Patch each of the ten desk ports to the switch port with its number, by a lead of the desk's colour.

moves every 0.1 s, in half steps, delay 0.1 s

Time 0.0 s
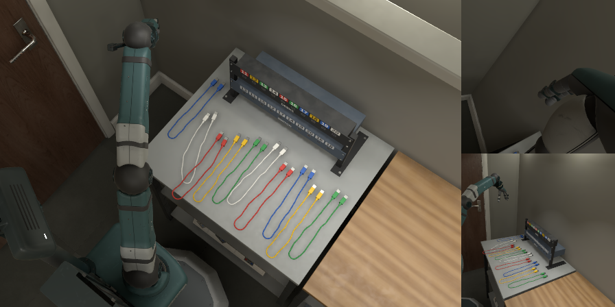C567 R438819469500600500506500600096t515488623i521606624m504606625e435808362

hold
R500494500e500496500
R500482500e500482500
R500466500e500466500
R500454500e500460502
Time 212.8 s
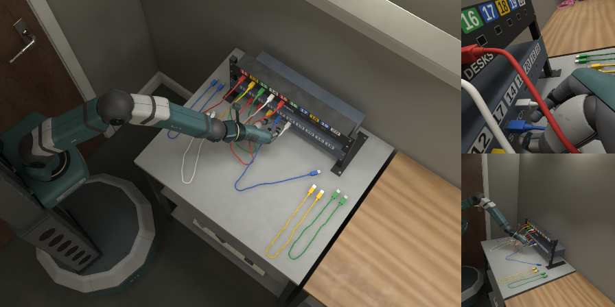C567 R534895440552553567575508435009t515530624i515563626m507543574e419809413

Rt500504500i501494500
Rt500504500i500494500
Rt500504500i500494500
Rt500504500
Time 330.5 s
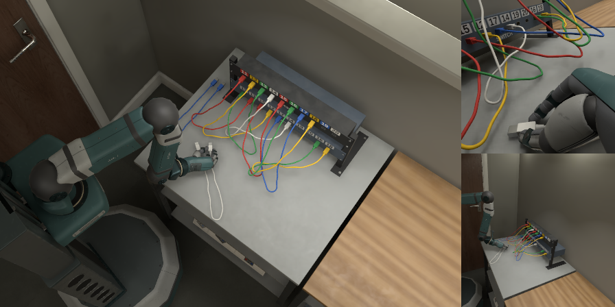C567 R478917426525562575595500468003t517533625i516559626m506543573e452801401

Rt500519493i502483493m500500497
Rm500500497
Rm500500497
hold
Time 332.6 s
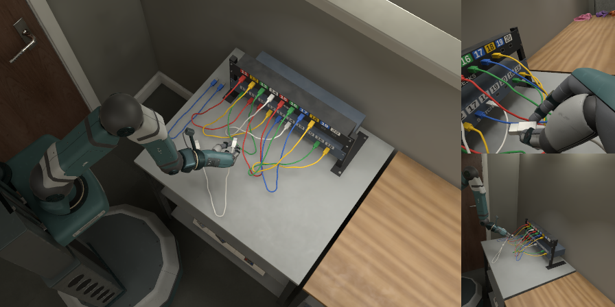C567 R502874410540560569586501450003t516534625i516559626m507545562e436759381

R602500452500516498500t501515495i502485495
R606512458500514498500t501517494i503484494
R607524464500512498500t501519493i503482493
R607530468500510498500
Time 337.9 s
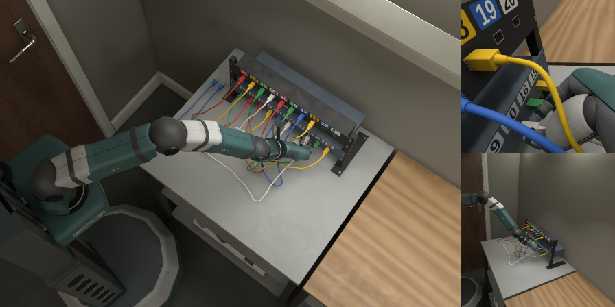C567 R562894425536561571581518444001t514535624i516558626m507545562e458798386

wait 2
R497500508
R498502506
R498502504
hold
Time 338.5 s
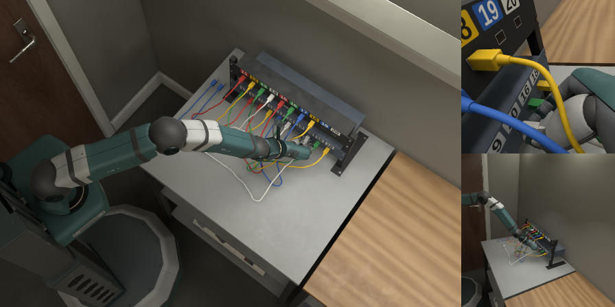C567 R562894425536561570581518444001t514535624i516559626m507545562e458798386

hold
R497500508
R497502508500498498500t503514495i503485494m500500502
R490506497501498488500t502503499i501496498m500499507
R483510487500498478500t502496500i500503499m500499510
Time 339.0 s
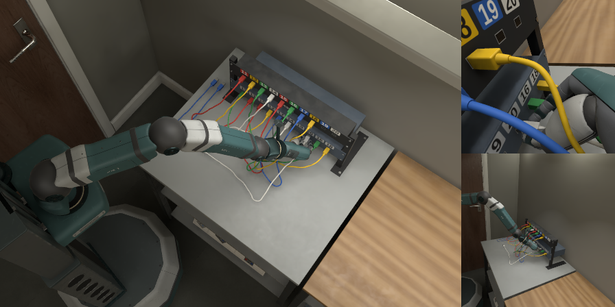C567 R561895425538560571582515444002t515535624i516559626m507544565e458798386

R479508482500498474500t500496500i499504500
R483504483500498474500t499496500i499504500m499500505
R491502491499498482500i499502500
R496502498
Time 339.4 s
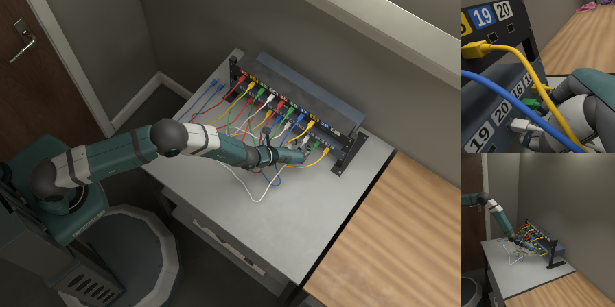C567 R558896422546553571584501445008t515530624i515563625m506543574e458800385

Rt500499500i500499500
hold
Rt500505500i501495500
hold
R500500502t500505500i500495500
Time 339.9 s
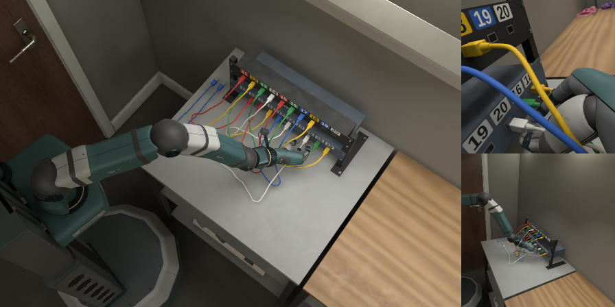C567 R558896422546553571584500445007t515531624i516562626m506543574e458800385

Rt500505500i500495500
Rt500504500i500498500
Rt500505500i500500499
Rt501507498i502491497m500500499
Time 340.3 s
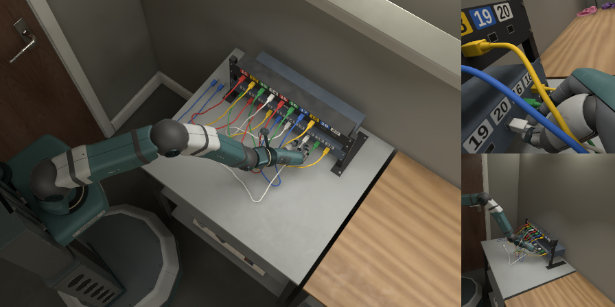C567 R558896422546553571584500445000t515536625i516557626m506543574e458800385

Rm500500498
Rt500506498i501490498m500500497
Rt500507497i501491497m500500497
Rt501509497i502490497m500500497
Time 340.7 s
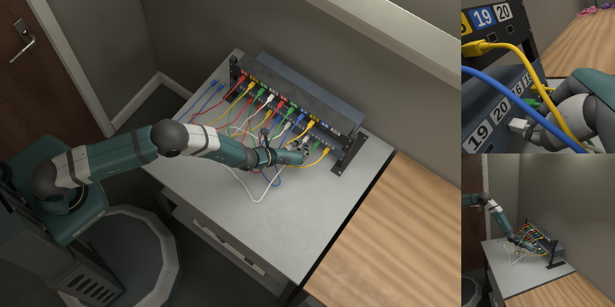C567 R558896422546553571584500445000t516538625i516555626m506544572e458800385

Rt501511496i502489496m500500497
Rt501512496i502488496
Rt501513496i502487495
Ri502486495m500500499
R498500502t501515495i503485494m500500498
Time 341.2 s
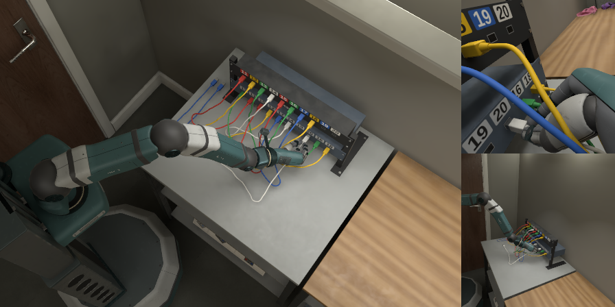C567 R558895422546553571584500445000t516538624i517554625m506544568e458800385

R498500504
R497500510500498500500
R499500516t500513495i500487495
R500502520
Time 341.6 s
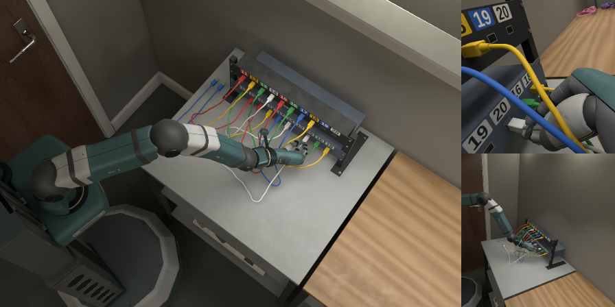C567 R558895422546553571584501445000t517539624i519553626m506544566e458800385

R508502527500496500500t500514495i501485494
R514504531t500509497i502488496
R513502533t499504499i501494498m500500501
hold
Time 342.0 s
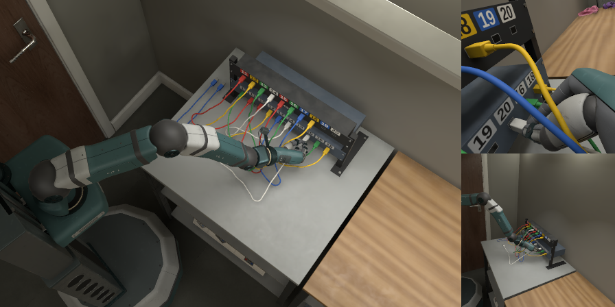C567 R558895423545553572584501446000t517541624i516553626m506544566e458800386

R506506529i501493498m500500502
hold
hold
Rt500504498m500500502
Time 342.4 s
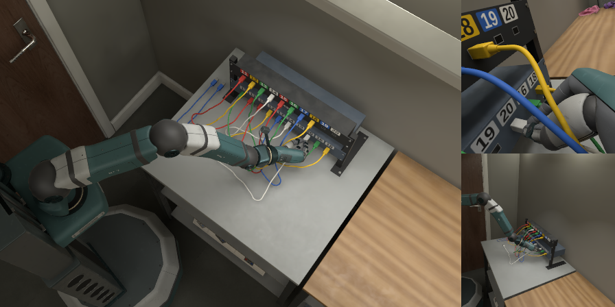C567 R559894424545553572584501446000t516541624i516554626m506544568e458800386

R506508525
R505508512t500500499i501496498m500500502
R502508500498500500500t499493501i500504499m500500502
R502508500t499489501i499510499m500500502
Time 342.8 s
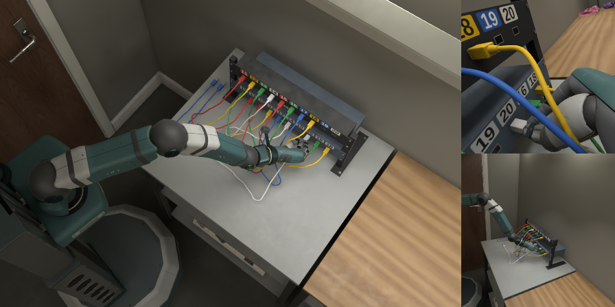C567 R559895424546553572584500446000t517540623i516554626m506544570e458800386

R500506500500500500500t499489501i499511500m500500502
R498500494i498511501m500500502
R493492485500502500500m500500502
R488482479i500501500
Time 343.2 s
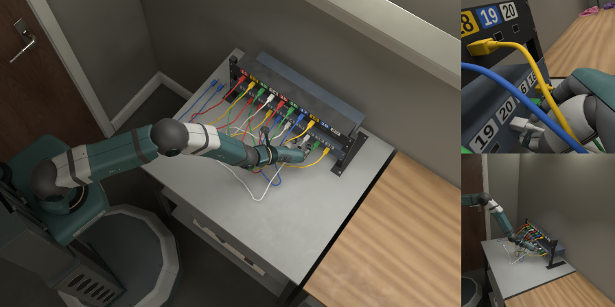C567 R559895423546553571584500446010t515529624i515565625m506544573e458799385

R484476477500502502500t499499500i500499500
R478470468500504506500i500498500
R475464460497506510500
R473466462497504512500t500501500
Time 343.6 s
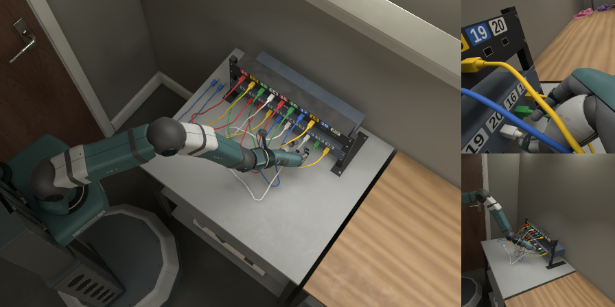C567 R555891418547554570583501444011t515528624i515565625m506544574e457793383

R476472470497504514500
R482480479497502512500
R487486485497502508500
R493494491
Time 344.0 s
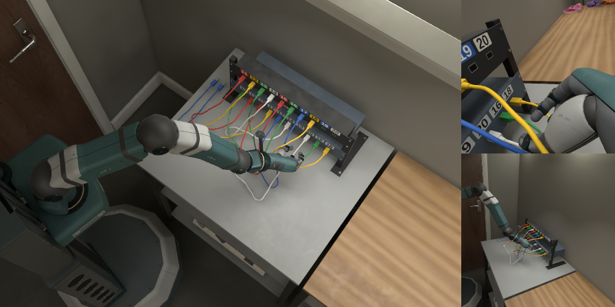C567 R550885410544559567581507441010t515529624i515564625m506544574e453782380

hold
hold
hold
hold
R481492492496498502500t500494500i500506500
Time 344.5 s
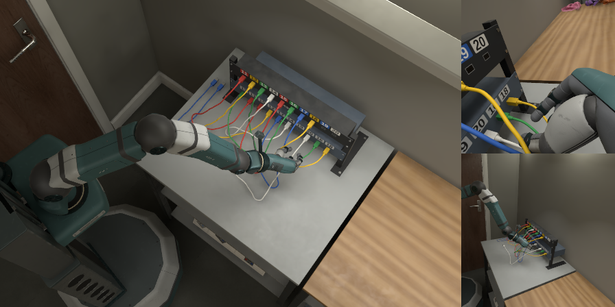C567 R549884409543560567580508441010t515529624i515564625m506544574e453781379

R457488483492496503500
R427488480486492503500
R409494485482488505500
R402510502479484506500
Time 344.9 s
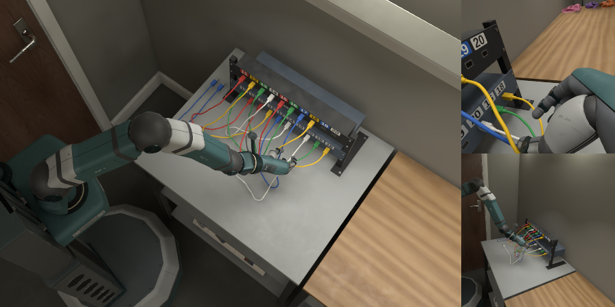C567 R538882406539566564582505444018t515524624i515570625m506544574e448772378

R402524519479480506500
R404534529481478507500
R405538535481476507500
R405538537482474505500
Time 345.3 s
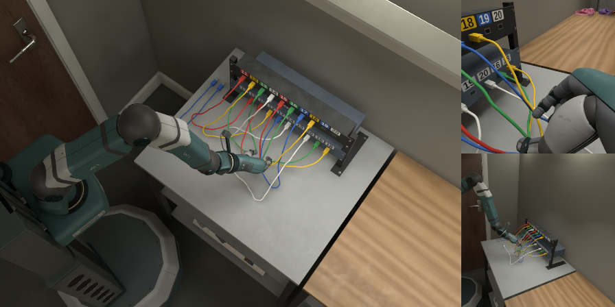C567 R520887408529575559589502454018t515523624i515570625m506544574e444768380

R405538537482474505500
R405538537484474505500
R405540535484472505500
R407542535482470505500
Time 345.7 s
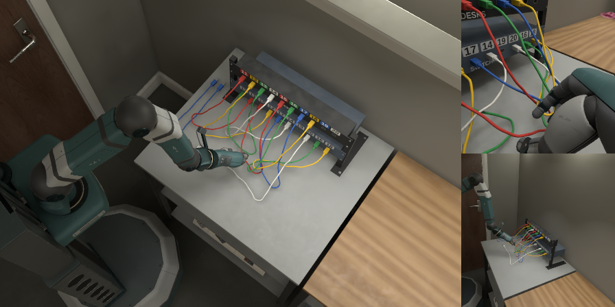C567 R497896416515584552596500473018t515523624i515570625m506544574e442768387

R413544535482470503500
R430546529486474503500
R450544522490482503500
R471536516492488501500
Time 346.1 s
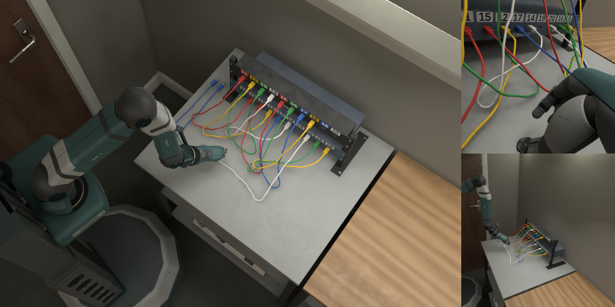C567 R482905421505590544600499491018t515523624i515570625m506544574e442772393

R483528511494490502500
R492516505
hold
hold
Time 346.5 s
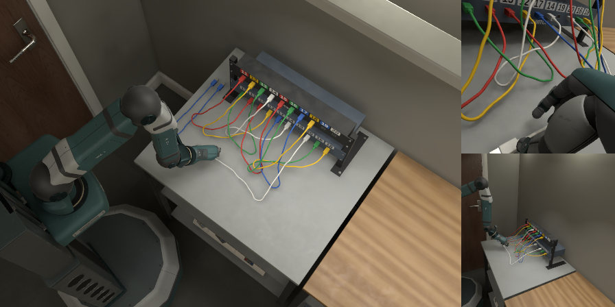C567 R477911423500592540600500498018t515523624i515570625m506544574e444776397

hold
R500510500
R500520500
R500524500
R500522500
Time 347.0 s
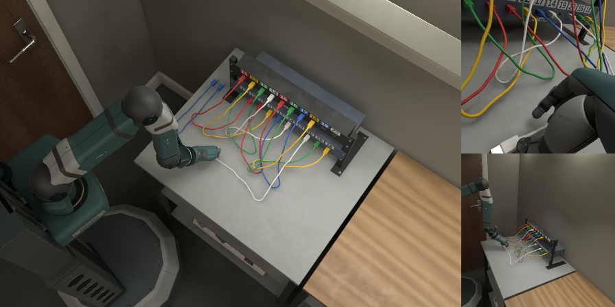C567 R477913423500592540600501498018t515523624i515570625m506544574e445779397

R500516500502500498500
R500514498
R496508494500502500500
R493506489
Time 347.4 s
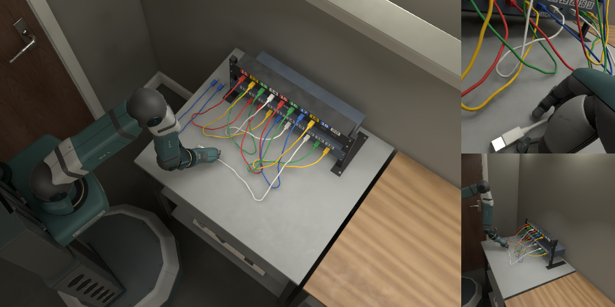C567 R477916423501591541600500498019t515523624i515570625m506544574e446782398

R487504481500502500500
R480504472500504500500
R476504468500504500500
R475504466500504500500t497498501
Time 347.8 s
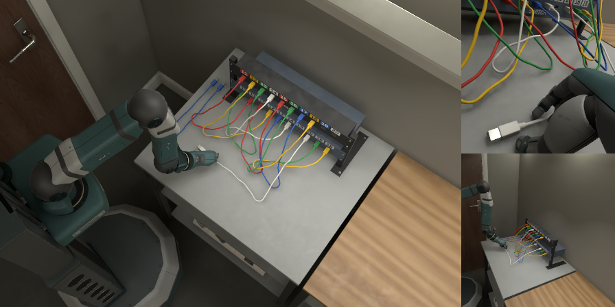C567 R475916420502591541600500496018t517525624i516571625m506544574e447782397

R476504468500504502500
R480502472500504502500t496497501i499500500
R489492485
R496482498t496496500
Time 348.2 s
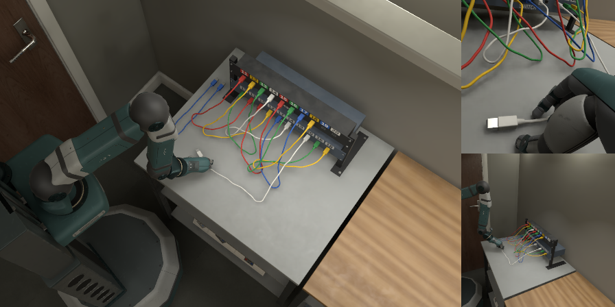C567 R470916413503591541600500492018t516524625i515571625m506544574e448782394

R498478506500498500500t499498500
R489480509500496500500t501501499
R483482513500494500500
R481482517500492500500
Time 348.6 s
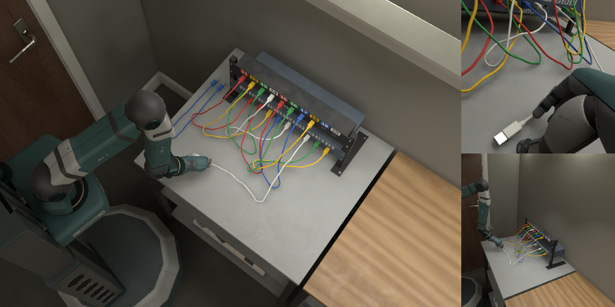C567 R469913414502591541600500494020t514522625i515571625m506544574e446778395

R483486515500494500500t501500500
R487488511500496500500
R492494505
hold
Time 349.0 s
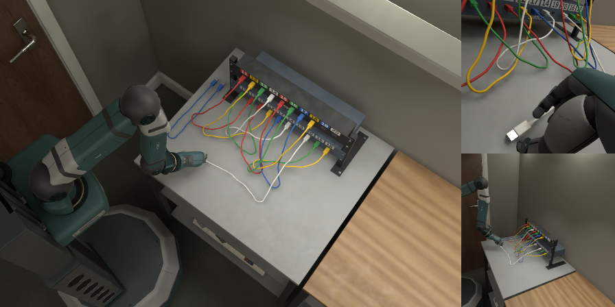C567 R466909417501591541600500498019t515523624i515571625m506544574e443775396

hold
hold
R500498500494494498500t500504500i500495500
R500494498488488497500
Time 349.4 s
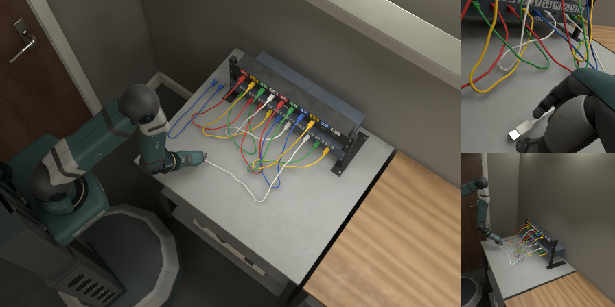C567 R465909417501591541600500499019t515523624i515570625m506544574e443775397

R498490494482480495500t500504500i500495500
R499488492477476492500
R498488494477472492500t501509498i502490497m500500498
R500490498476472494500t500503499i501496499m501500500
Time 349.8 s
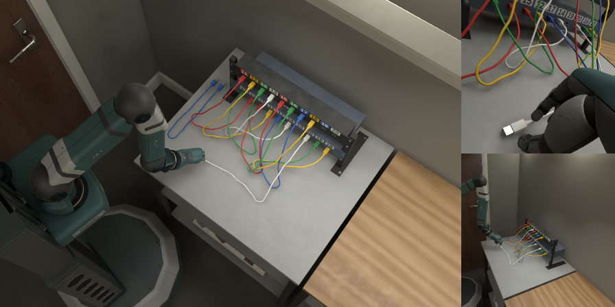C567 R465907415500596528599496514011t515528624i515565625m506544574e441771395

R500496500476470494500t500508498i501491498m500500498
R502498504477470492500t499499501i499502501m500500501
R503502508479468492500t500496502i499506502
R503504510479468492500
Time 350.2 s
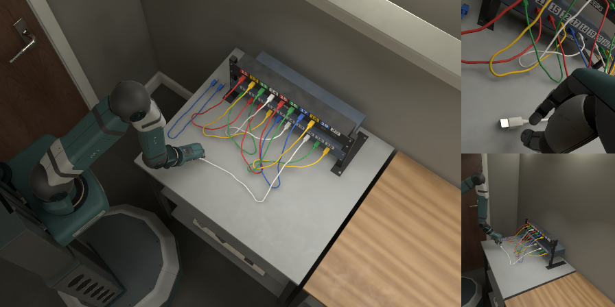C567 R465907415501599511593496536003t515533623i516559624m506544573e439768395

R503506512479470492500
R503508514480470494500t500499500
R503508512484474495500
R503506510488480495500
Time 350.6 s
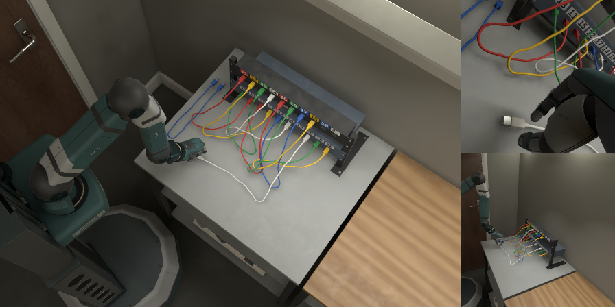C567 R466908417505600496583498556010t515529625i515564626m506544574e437768397

R502504506490486497500
R500502506494490498500
R500500504496494500500
R500500502498498500500
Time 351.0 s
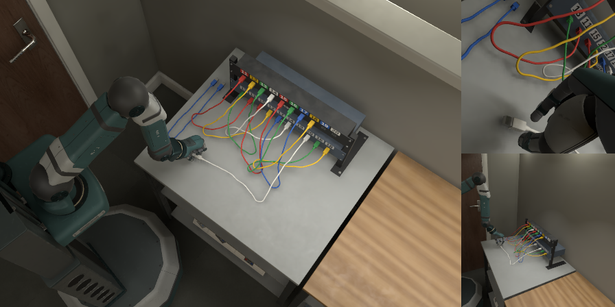C567 R466909418507599490576500564010t515529625i515565626m506544574e437768398

hold
hold
R508512503
R515524507
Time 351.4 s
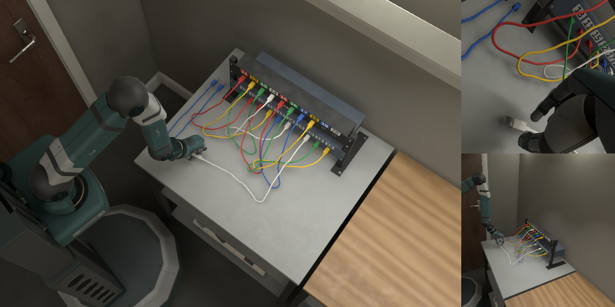C567 R467909418508599490576500565010t515529625i515565626m506544574e437768398

R513530507
R506528506
R500524504502500498500
R498518502
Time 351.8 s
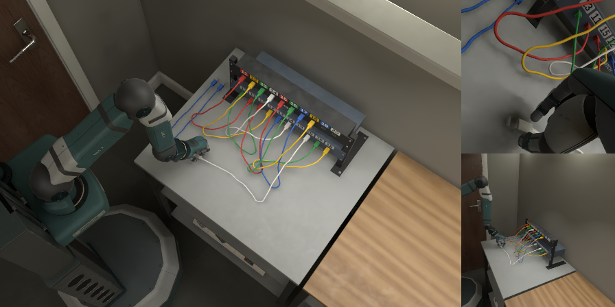C567 R469915420507599490576500565010t515529625i515565626m506544574e440774400

hold
R498504500i500501500
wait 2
Rt500505500i500495500
hold
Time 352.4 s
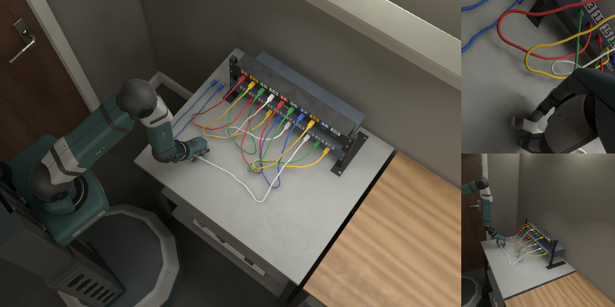C567 R469916420508599491576499564009t515529625i515564626m506544574e441776401

Rt500506500i500494500
Rt500505500i501492500
Rt500501500i500496499
Rt500504498i501493497m500500499
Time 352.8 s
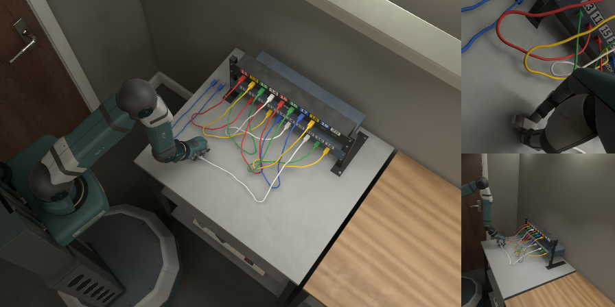C567 R469916420509599491576499565004t515534625i515561627m506544574e441776401

Rt501508497i502490496m500500497
hold
Rt501508498m500500497
Rm500500497
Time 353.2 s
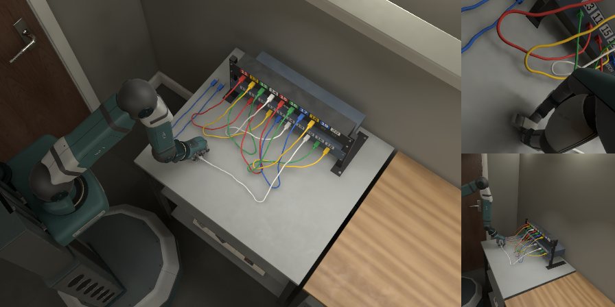C567 R469916420509599491576499565003t515534624i516560626m506544571e441776401

R498504498502504504500m500500497
R500506498506512506500
R500506496509520509500m500500497
R500506494513526511500
R502506494517530511500
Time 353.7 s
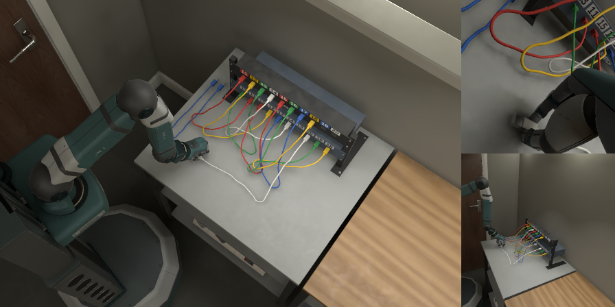C567 R469916420504600496582499557002t515534624i516559626m507544567e442776400

R502506494517532511500m500500497
R500506494519532512500
R500506494519532510500
R501506492519530508500t503508498m500501498
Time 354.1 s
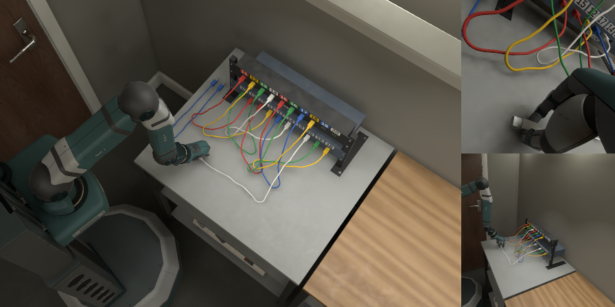C567 R469916420497600508592499540002t514534624i516559625m507544564e442776399

R501506492521530508500
R498506494522530506500
R498506494524530506500
R498508494524530504500
